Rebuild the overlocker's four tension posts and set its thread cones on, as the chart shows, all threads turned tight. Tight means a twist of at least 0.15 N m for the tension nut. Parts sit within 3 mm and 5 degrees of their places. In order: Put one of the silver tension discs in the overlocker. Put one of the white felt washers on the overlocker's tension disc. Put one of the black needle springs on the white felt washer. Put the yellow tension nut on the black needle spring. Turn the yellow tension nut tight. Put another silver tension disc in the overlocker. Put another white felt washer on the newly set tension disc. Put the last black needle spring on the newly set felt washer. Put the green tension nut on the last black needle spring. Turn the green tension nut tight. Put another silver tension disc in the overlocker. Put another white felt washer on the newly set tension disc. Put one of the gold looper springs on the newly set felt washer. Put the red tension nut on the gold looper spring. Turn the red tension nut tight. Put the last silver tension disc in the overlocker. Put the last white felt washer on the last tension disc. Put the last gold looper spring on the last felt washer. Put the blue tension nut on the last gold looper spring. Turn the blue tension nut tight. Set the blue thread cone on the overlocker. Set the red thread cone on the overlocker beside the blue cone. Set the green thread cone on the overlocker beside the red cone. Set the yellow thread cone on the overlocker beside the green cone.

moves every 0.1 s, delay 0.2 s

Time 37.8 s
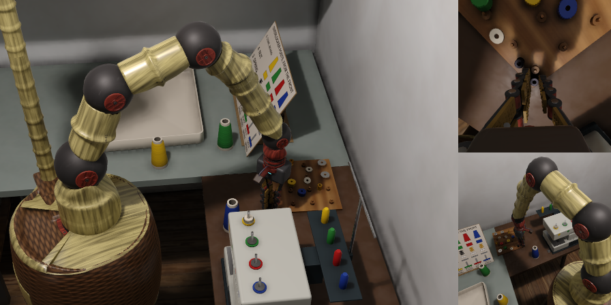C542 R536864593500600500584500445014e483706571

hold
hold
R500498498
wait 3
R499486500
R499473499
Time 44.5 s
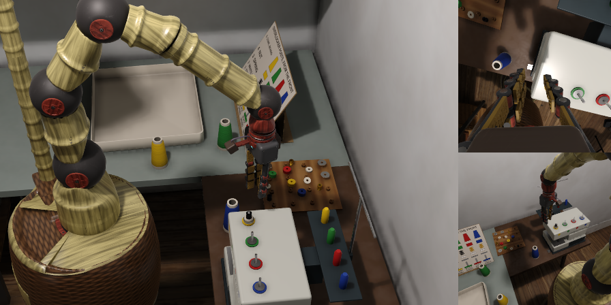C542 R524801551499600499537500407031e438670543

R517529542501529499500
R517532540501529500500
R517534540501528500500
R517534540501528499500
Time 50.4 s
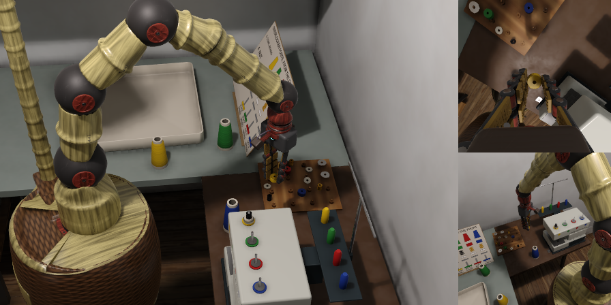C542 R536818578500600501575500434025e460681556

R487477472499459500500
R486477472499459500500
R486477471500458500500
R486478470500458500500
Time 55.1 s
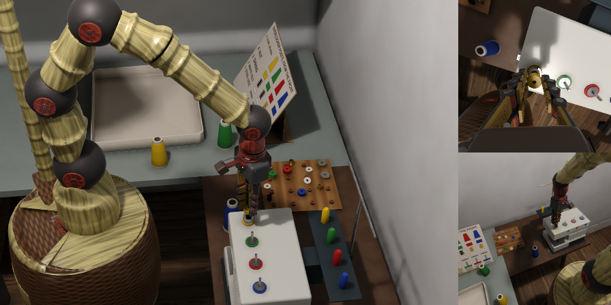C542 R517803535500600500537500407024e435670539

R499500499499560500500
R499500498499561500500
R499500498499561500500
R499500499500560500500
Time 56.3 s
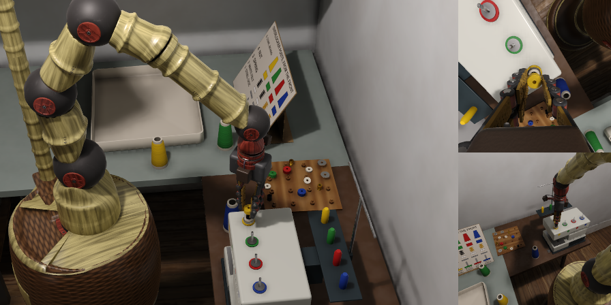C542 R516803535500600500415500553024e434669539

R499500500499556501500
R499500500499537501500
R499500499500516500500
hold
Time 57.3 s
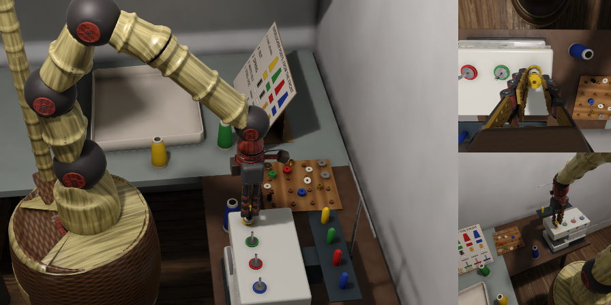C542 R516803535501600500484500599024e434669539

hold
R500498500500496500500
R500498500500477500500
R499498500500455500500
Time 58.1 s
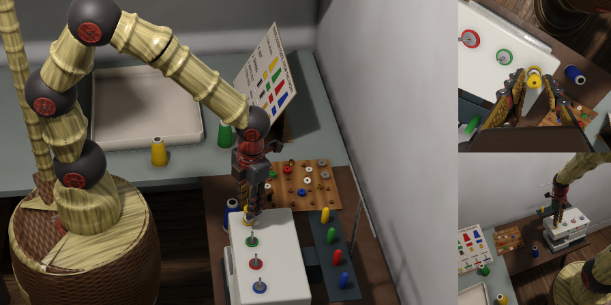C542 R516804535500600500430500571033e434670539

R499499499501440500500
R500499500500440500500
R499499500500440499500
R499499500500441499500
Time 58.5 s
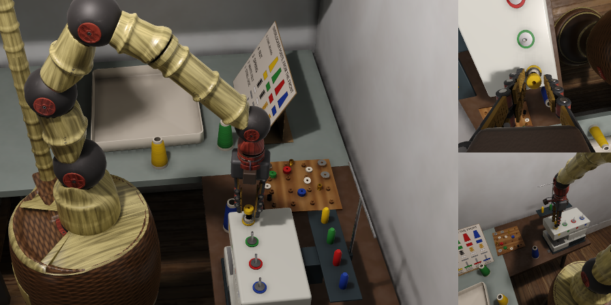C542 R516804535500600500400500506033e434670539

R499499500501441500500
R499498500501441500500
R500498500501440500500
R500498499500440499500
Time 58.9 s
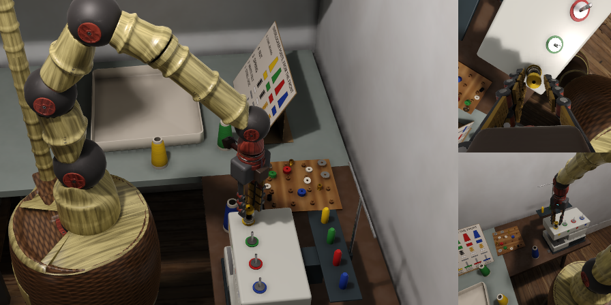C542 R516804535500600500436500423033e434670539

R499499500500440499500
R499499500500441500500
R499499500500441500500
R499499500501441500500
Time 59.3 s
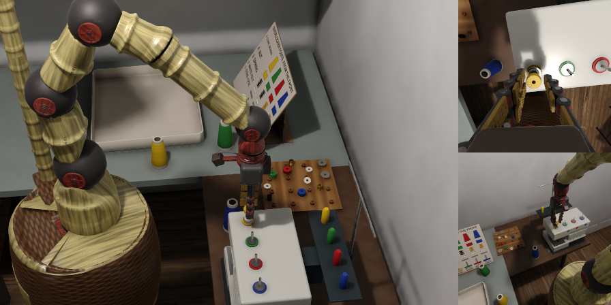C542 R516804535500600500514500401033e434670539

R499499501501440499500
R499498500501440499500
R499498500500440499500
R498498500500441500500
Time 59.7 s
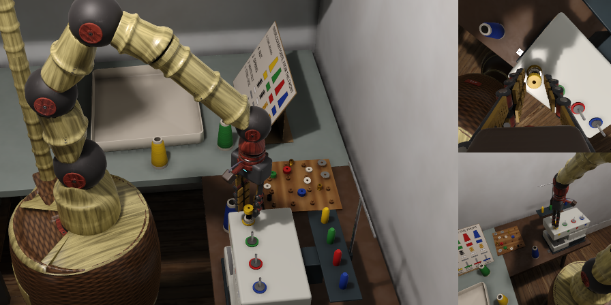C542 R517804535500600500583500444033e435670539

R498499501500441500500
R499499500501441500500
R499499500501440499500
R499498499501440499500
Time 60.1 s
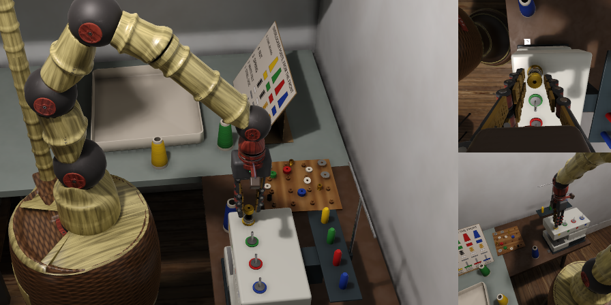C542 R516804535500600500597500523033e435670539

R498498500500440499500
R498499500500445500500
R498499500500464500500
hold
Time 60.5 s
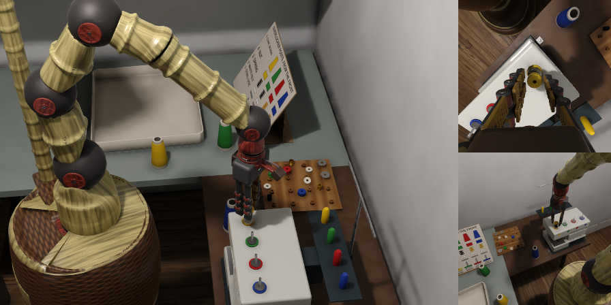C542 R516804535500600500548500588033e434670539

hold
R499499500500500500489
hold
hold
hold
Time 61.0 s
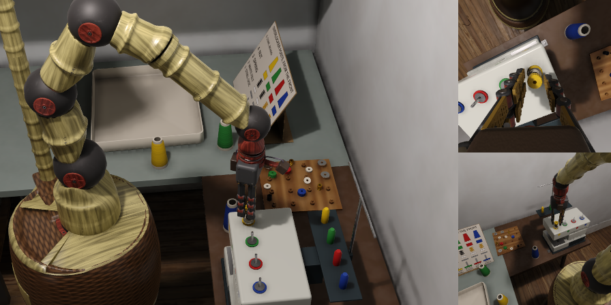C542 R516804535500600500528500596033e434670539

hold
hold
R499498499500504500500
R499498499500523500500
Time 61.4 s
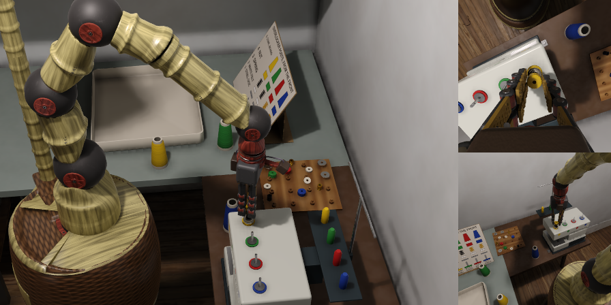C542 R516804535500600500528500596025e435670540

R499498500500544500500
R499498500500557500500
R499498500499559500500
R499498499499560500500
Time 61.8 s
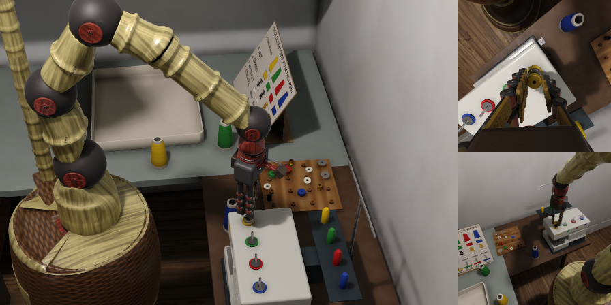C542 R516804535500600500555500584024e435670539

R499498499499560500500
R499498499500560500500
R499498499500559501500
R499498499500559501500
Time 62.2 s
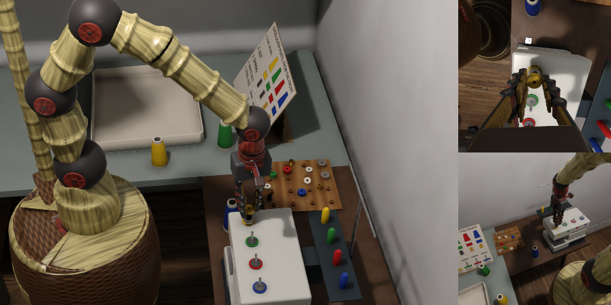C542 R516804535500600500599500515024e434670539

R499498499499560501500
R499498499499560500500
R499498499499559500500
R499498499500559500500
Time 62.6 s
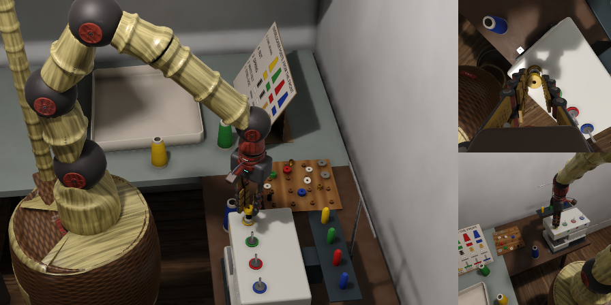C542 R517804535500600500578500437024e435670539

R499498499500560501500
R499498499500560500500
R499498499499560500500
R499498499499559500500
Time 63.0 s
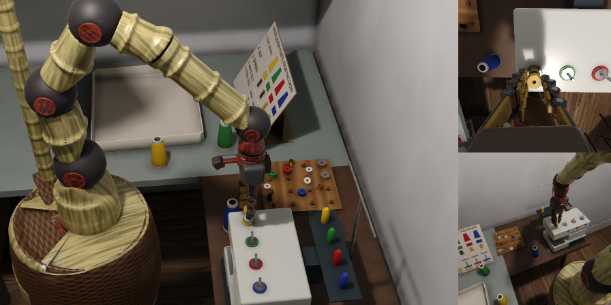C542 R516804535500600500506500400024e435670539

R499498499500559501500
R499498499500560500500
R499498499499560500500
R499498499499559500500
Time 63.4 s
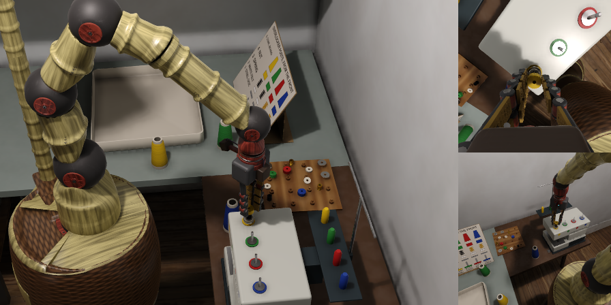C542 R516804535500600500430500428024e435670539

R499498499499559500500
R499498499499560500500
R499498499499560500500
R499498499500560500500
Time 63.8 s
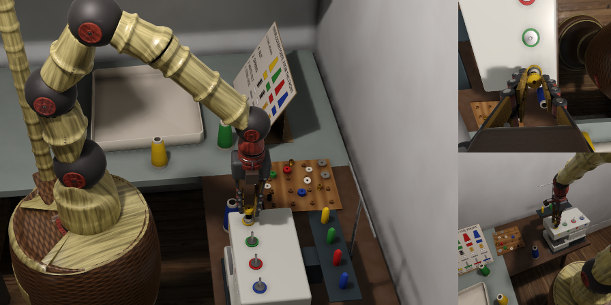C542 R516804535500600500400500504024e434670539

R499498499500559500500
R499498499499559501500
R499498499499556501500
R499498499499537500500
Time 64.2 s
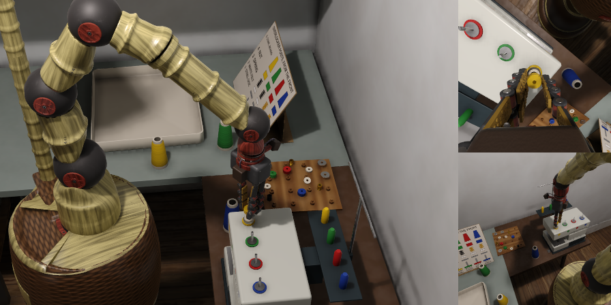C542 R516804535500600501436500577024e434670539

R499498499500515500500
hold
hold
R498498499500499500508
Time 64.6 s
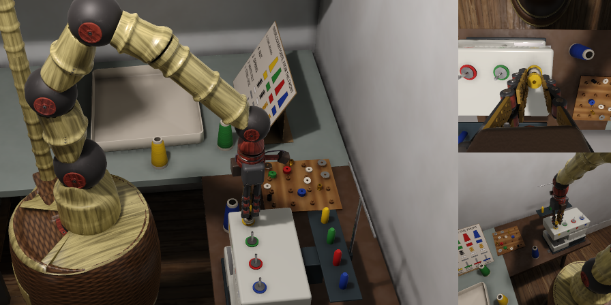C542 R516804535500600500484500599024e434670539

hold
hold
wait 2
R499499500
R500499500500496500500
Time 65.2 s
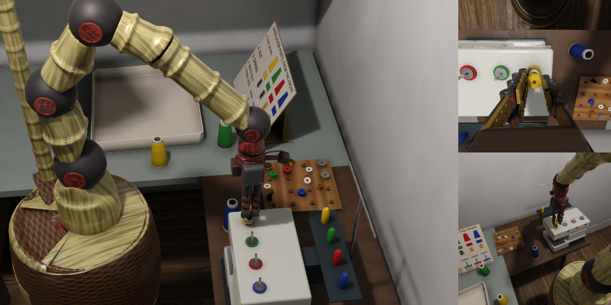C542 R516804535500600501484499599027e434670539

R499499500500477500500
R499499500500456499500
R498499500500443499500
R499498500500440499500
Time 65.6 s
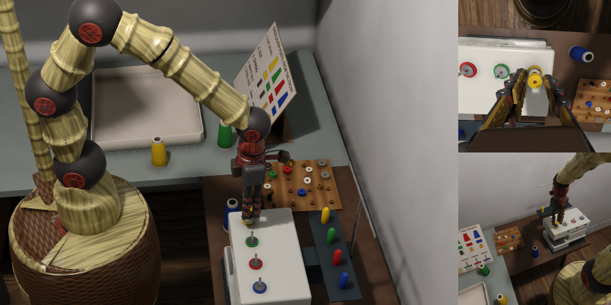C542 R516804535500600500472500596033e435670539

R499498499501440500500
R499499499501441500500
R499499499501441500500
R499499500500440499500
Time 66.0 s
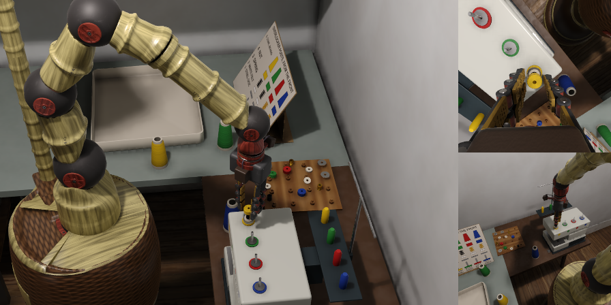C542 R516804535500600500411500546033e434670539

R499498500500440499500
R499498500500441500500
R499498500501441500500
R500499500501441500500
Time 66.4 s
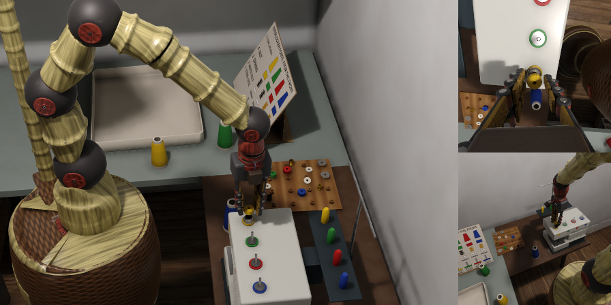C542 R516804535500600500406500465033e434670539

R499499499501440499500
R499499500500440499500
R499498500500440499500
R499498500500441500500
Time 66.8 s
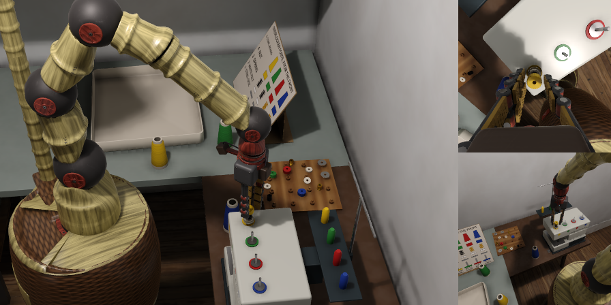C542 R517804535500600500463500407033e435670539

R499499500500441500500
R499499500500441500500
R499499501501440500500
R499498500501440500500
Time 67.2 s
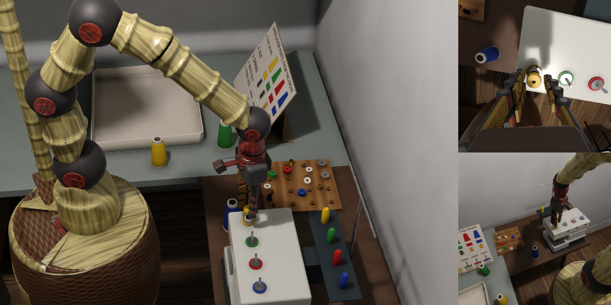C542 R517804535500600500543500410033e435670539

R499498500501440499500
R499498500501441499500
R498499500500441499500
R498499500500441499500
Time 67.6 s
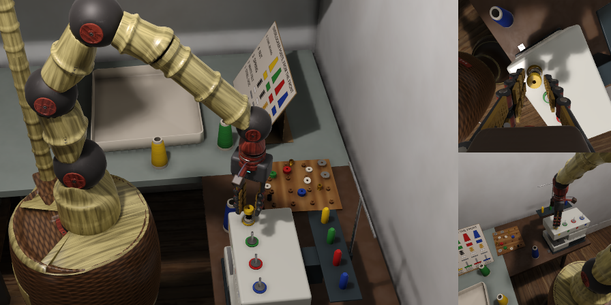C542 R517804535500600500596500472033e435670539

R498499500500440499500
R499498500501440500500
R499499500501440500500
R499498500500445500500
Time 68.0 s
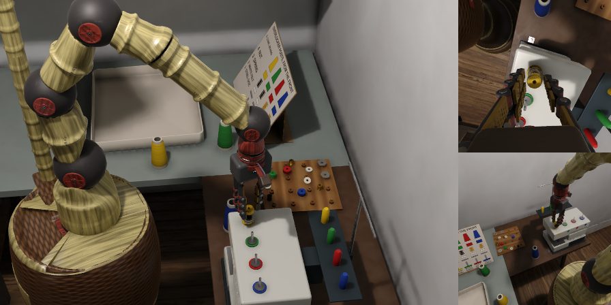C542 R516804535500600500585500552033e434670539

R498499500500464499500
R498498500500485499500
hold
R499498499500500500489
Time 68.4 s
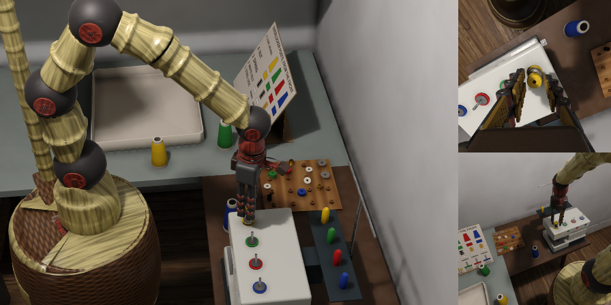C542 R516804535500600500530500595033e434670540

hold
hold
R499499500
hold
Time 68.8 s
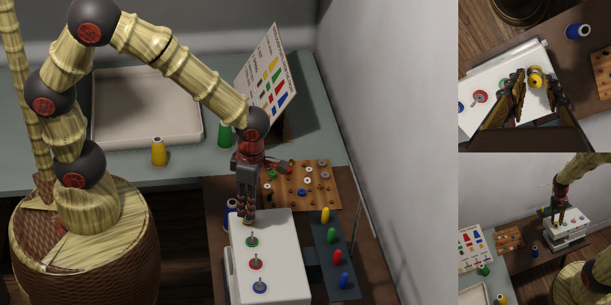C542 R516804535500600500527500596033e434670539

hold
R499499499500504500500
R499499500500523500500
R499499500500545500500
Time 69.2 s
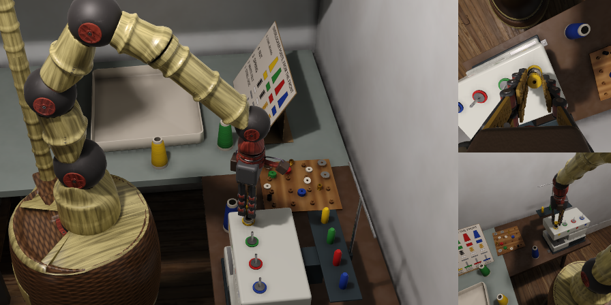C542 R516804535500600500527500596025e434670539

R499499500500557501500
R499499500500559501500
R499499500499559501500
R499499500499560500500
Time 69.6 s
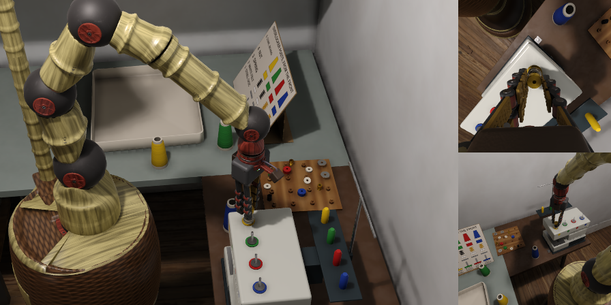C542 R516804535501600500564499577024e434670539

R499499500499560500500
R499499499500560500500
R499499499500559501500
R499498499500559501500
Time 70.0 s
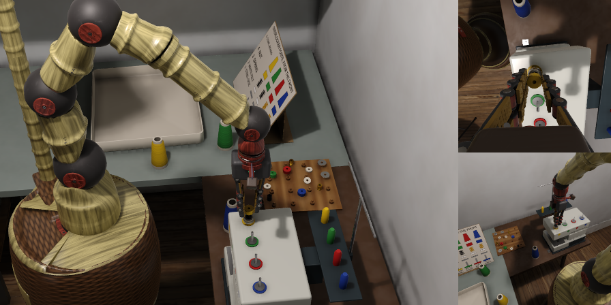C542 R517804535500600500600500495024e434670539

R499498499500560500500
R499498499500560500500
R499498499499560500500
R499499499499559501500
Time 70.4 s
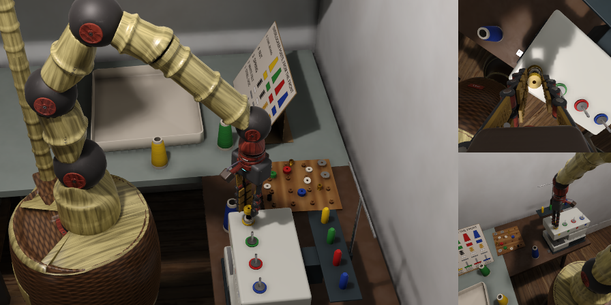C542 R516804535500600500563500423024e435670539

R499499499500559500500
R499499499500560500500
R499499499500560500500
R499499499499559500500
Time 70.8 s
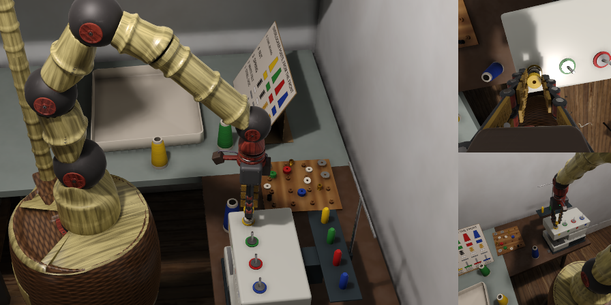C542 R516804535500600500485500401024e435670539

R499499499499559500500
R499499499499560500500
R499499499500560500500
R499499499500560500500
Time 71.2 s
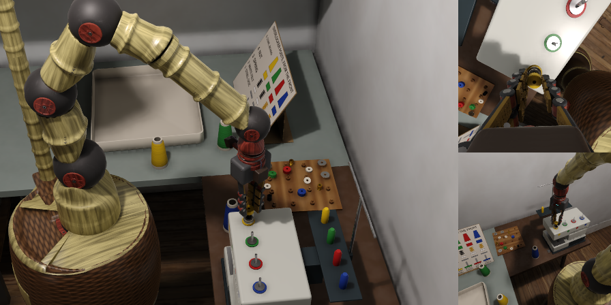C542 R516804535500600500417500444024e435670539

R499499499500559501500
R499499499499559501500
R499499499499559501500
R499499499499560500500
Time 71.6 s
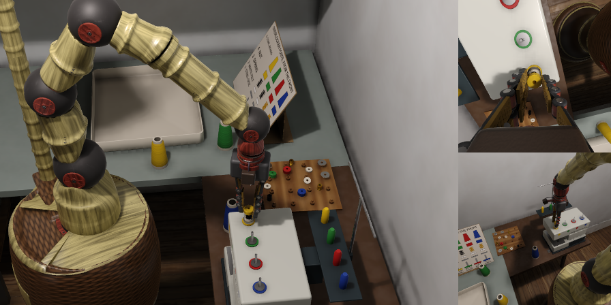C542 R516804535500600501403500525024e435670539

R499499499499560500500
R499499499499556500500
R499499499499536500500
R498499499500515500500
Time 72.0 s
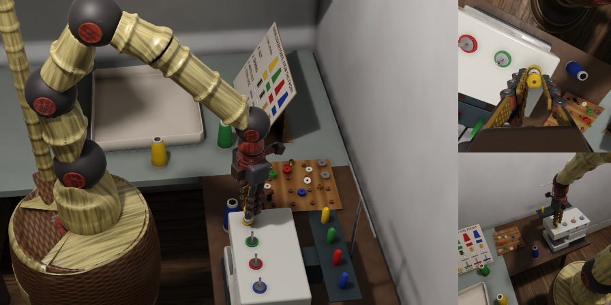C542 R516804535500600500453500588024e435670539

hold
hold
R498498499500499500508
hold
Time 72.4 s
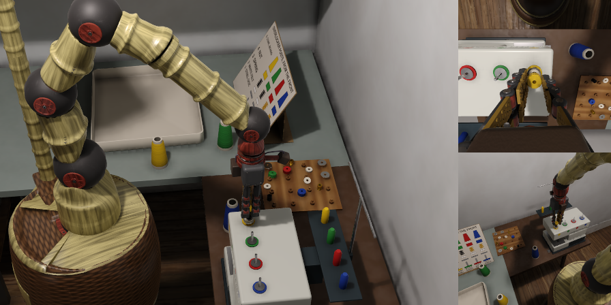C542 R516804535500600501484500599024e434670539

hold
hold
hold
R499499500
R500499501499496500500
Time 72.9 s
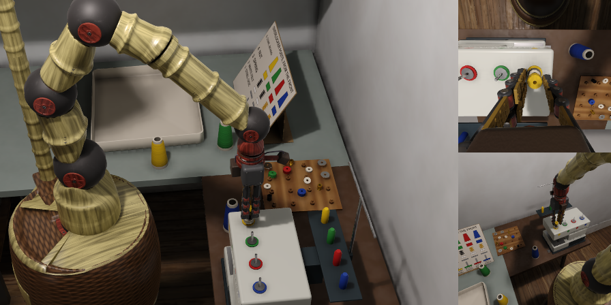C542 R516804535500600501484499599033e434670539

R500499500500477500500
R499499500500455500500
R498499499501443500500
R498498500501441499500
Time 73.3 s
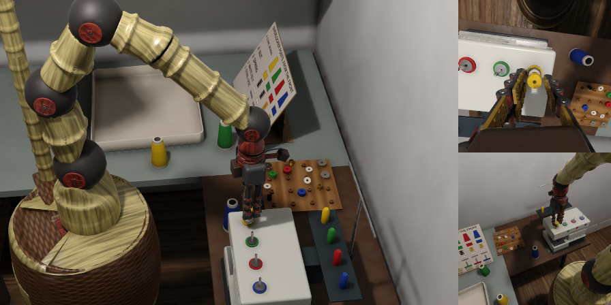C542 R516804535500600500464500593033e435670539

R499498499501441499500
R499498499500440499500
R499499499500440500500
R499499500500440500500
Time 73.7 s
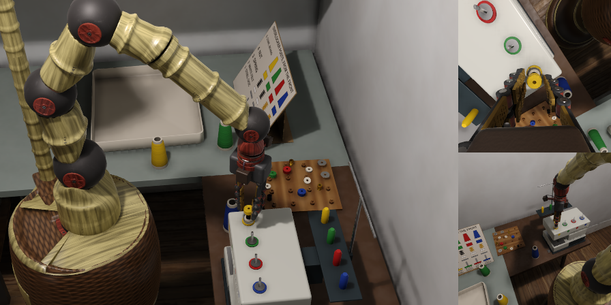C542 R516804535500600500407500537033e434670539

R500499500500441500500
R500499500501441499500
R499498500501441500500
R499498499501440500500
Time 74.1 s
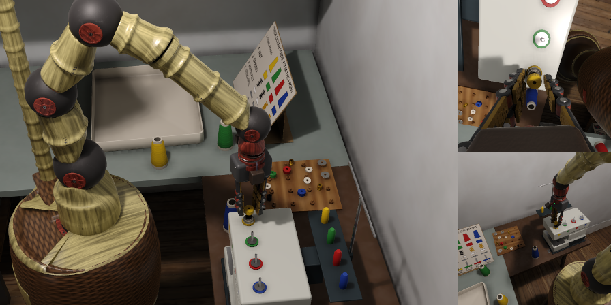C542 R516804535500600500410500456033e435670539

R499498500500440499500
R499499500500441499500
R499499500500441500500
R499499500501440500500
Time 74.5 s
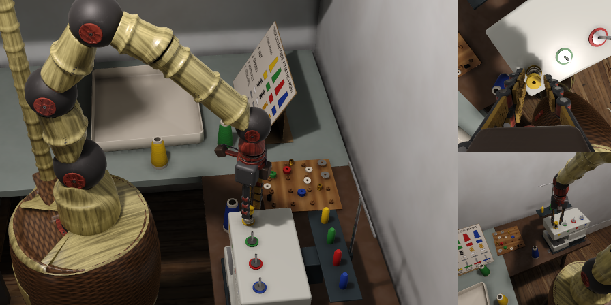C542 R517804535500600500473500404033e435670539

R500499500501440500500
R499498500501441499500
R499498500500441499500
R498498501500440499500
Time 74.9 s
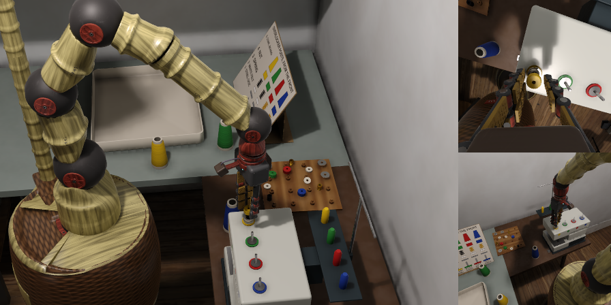C542 R517804535500600500553501415033e435670539

R498499501500440500500
R499499500501441500500
R499499500501441500500
R499498500501441499500
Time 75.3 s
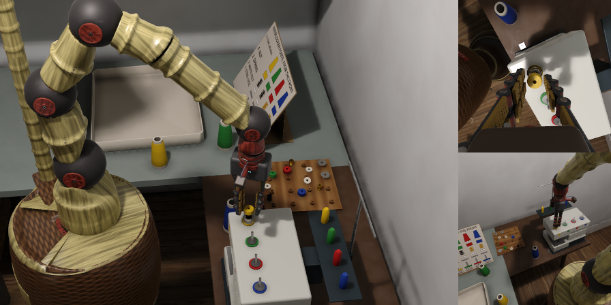C542 R516804535500600500598500482033e435670539

R498498500500440499500
R498498500500440499500
R498499500501440499500
R499499500501445500500
